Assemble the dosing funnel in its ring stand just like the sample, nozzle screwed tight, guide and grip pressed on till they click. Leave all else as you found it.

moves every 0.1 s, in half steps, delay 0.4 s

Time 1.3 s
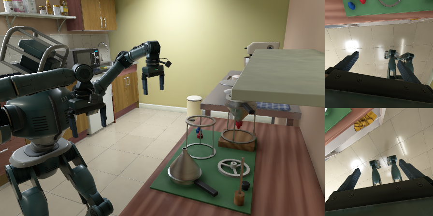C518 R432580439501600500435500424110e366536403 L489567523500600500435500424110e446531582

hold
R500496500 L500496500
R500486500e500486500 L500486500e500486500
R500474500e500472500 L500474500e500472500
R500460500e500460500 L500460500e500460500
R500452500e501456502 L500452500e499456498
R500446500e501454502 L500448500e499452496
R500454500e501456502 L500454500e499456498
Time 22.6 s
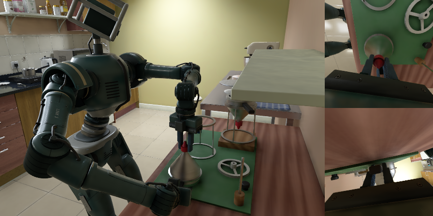C518 R513625410527550582405500531021e432561361 L518599430500600500577500436029e532541504

L498504501500600500500
L499504502501600502500
L499504502501598502500
L499504502500590500500
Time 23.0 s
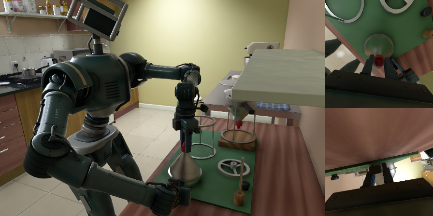C518 R513625410527550582405500531021e432561361 L519599430501600500521500402029e532542504

L499504504502566499500
L501504504502544501500
L501506504502534501500
L501506504502532499500
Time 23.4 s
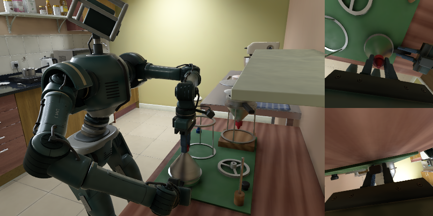C518 R513625410527550582405500531021e432561361 L518599430501600499452500412029e532542504

L501504504502532499500
L502504506502532501500
L502506506502544501500
L502506506502568499500
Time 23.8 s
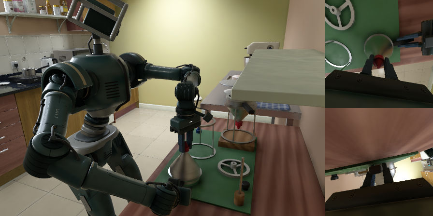C518 R513625410527550582405500531021e432561361 L518599430500600499423500436029e532543504

L502506506502588499500
L504506505502596499500
L504504505502598499500
L504504505502598499500
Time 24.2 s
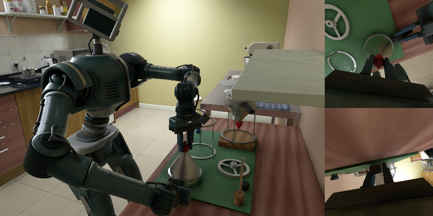C518 R513625410527550582405500531021e432561361 L518599429500600499409500458029e532543504

L504506505502598499500
L505506505502586499500
L505504505502562499500
L505506505502542499500
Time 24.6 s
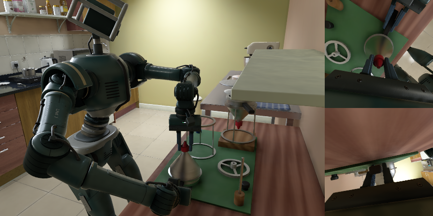C518 R513624410527550582405500531021e432561361 L518599429500600499403500523029e532544504

L507506504501534498500
L507504504501532498500
L507506504502532499500
L507506504502532499500
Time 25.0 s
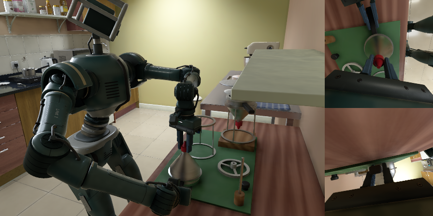C518 R513624410526550582405499531021e432561361 L518599430500600499432500574029e532544504

L507504504501544498500
L507504502501568498500
L507506502501588498500
L507504502501598498500
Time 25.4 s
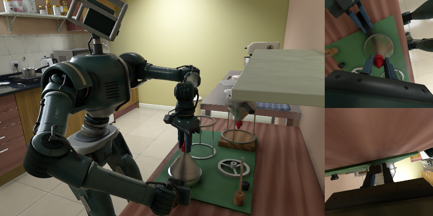C518 R513624410527550582405499531021e432561361 L518599430499600499452501588029e532544504

L507504502499598498500
L507504502499598498500
L506506500499600498500
L506504500499600498500
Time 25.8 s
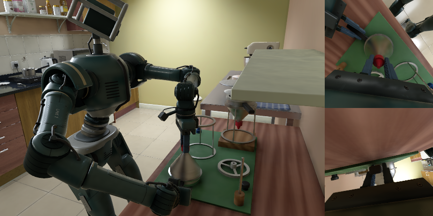C518 R513624410527550582405499531021e432561361 L518599430499600499496501600029e532544504

L506504498499598498500
L504504499499598498500
L504504499499600498500
L504504499499596498500
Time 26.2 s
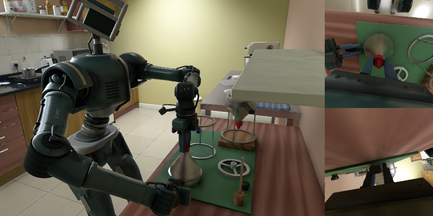C518 R513625410527550582405499531021e432561361 L518599430499600500562501578029e532545504

L504504499500564500500
L502504499500526500500
hold
hold
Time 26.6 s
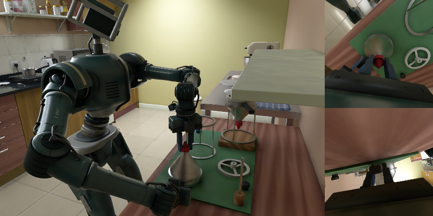C518 R513625410527550582405500531021e432561361 L518599430500600500598500519029e532545504

L501502498500500500510
L499502498
hold
L499502498499492498500
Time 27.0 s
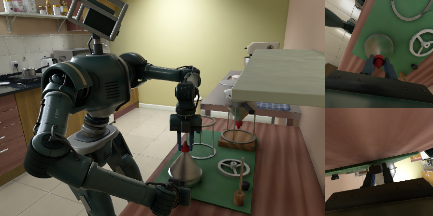C518 R513625410527550582405500531021e432561361 L518599430500600500600500490029e532545504

L499502498499454498500e499496498
L499502498500412500500
L500502500500388500500
L500500500500384500500
L500500500499384498500e500502500
L500500500500384500500
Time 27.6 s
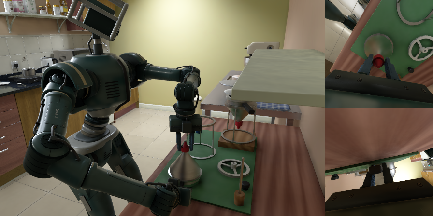C518 R513625410527550582405500531021e432561361 L518599430500600500599500512038e532544504

L500500500500386500500
L500500500500384500500
L500500500500384500500e499500498
L500500500502384499500
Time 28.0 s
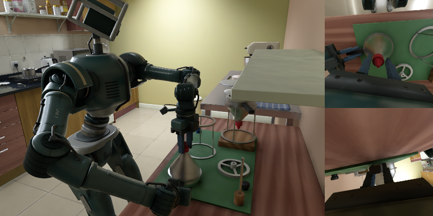C518 R513625410526550582405500531021e432561361 L518599430501600500558500582039e532546504

L500500500502386499500
L500500500500386500500
L500500500499384498500
L500500500499384498500e500502500
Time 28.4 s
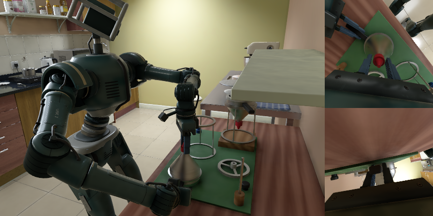C518 R513625410526550582405500530021e432561361 L518599430500600500478500598039e532547504

L498500501500386500500
L501500502500386500500
L501502502500384500500
L500500500500384500500
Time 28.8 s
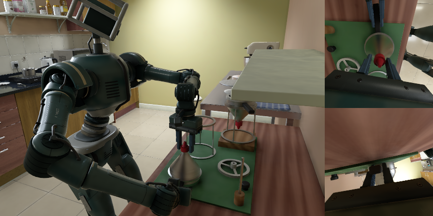C518 R513625410526550582405500530021e432561361 L518599430501600500413501549039e532548504

L499500498500384500500e498508499
L500500500500384500500
L500500500500386500500
L500500500500384500500e498510499
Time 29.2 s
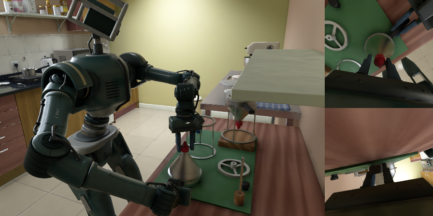C518 R513625410526550582405500530021e432561361 L518599430500600500405500469039e532550504

L500500500500384500500
L500500500499386498500
L498500501500384500500e498510499
L500500500500384500500
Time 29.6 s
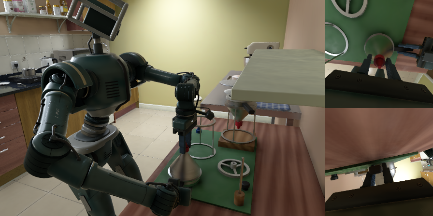C518 R513625410526550583405500530021e432561361 L518599430500600500459500409039e531552504

L500500500500384500500
L500502500502394499500
L500502500502430499500
L500500500
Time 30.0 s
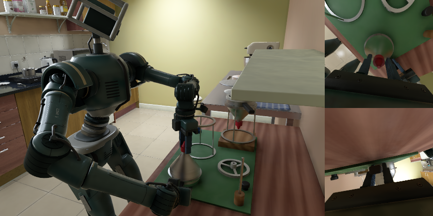C518 R513625410526550582405500530021e432561361 L518599430500600500541500409039e530554504

hold
L500500500499500498487
hold
hold
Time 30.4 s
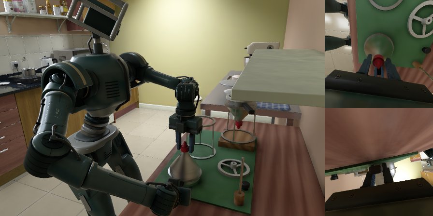C518 R513625410526550583405500530021e432561361 L518599430500600500586500449039e529557503

hold
hold
L502500501500500500496
hold
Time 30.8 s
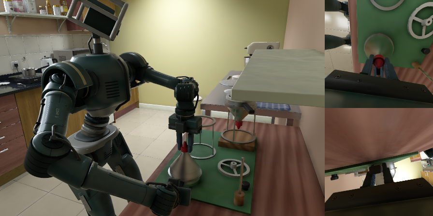C518 R513625410526550582405500531021e432561361 L518599430501600500586500450030e529557503

hold
L500500500500546500500e505488503
L500500500500592500500
L500500500500614500500
L500500500501616502500
L500500500501614502500e505482503
L500500500501616502500
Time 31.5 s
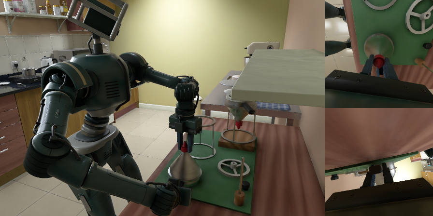C518 R513625410527550582405500531021e432561361 L518599430501600500574500432029e530557503

L501500502501616502500
L501498502501614502500
L501498502500614500500
L501498502502614499500e502484499
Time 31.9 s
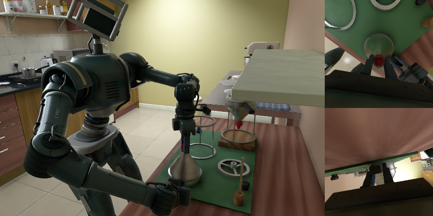C518 R513625410526550582405500531021e432561361 L518599430501600500500500400029e531554504

L500498500502616499500
L501498502502616499500
L501500502502616499500
L501498502502610499500
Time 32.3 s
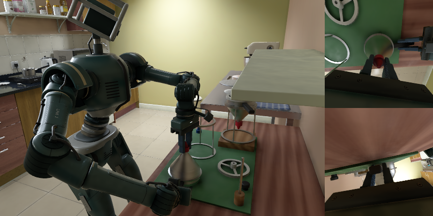C518 R513625410526550582405500531021e432561361 L518599430500600499426500433029e531552504

L502498501502582499500e501486496
L502498501502556499500
L502498501502542499500
L502498501502538499500
